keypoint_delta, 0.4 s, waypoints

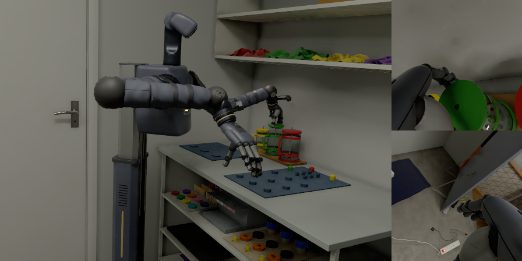R 154 325 1170, 0 100 0, 74 0 -67, 96, tips 15 -12 123, 21 106 124, 4 106 125, -13 107 122, -28 104 102. L 483 378 2310, -1 100 1, -54 1 -84, 85, tips 15 3 124, 24 -97 125, 6 -98 125, -10 -43 56, -22 -42 51. Base. Camera 565, 1 19 98, 100 -5 0

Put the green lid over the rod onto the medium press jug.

R500500500 L500506500508501512493501488t500486501i499508501m500507500r500500500l500500500 B500500500
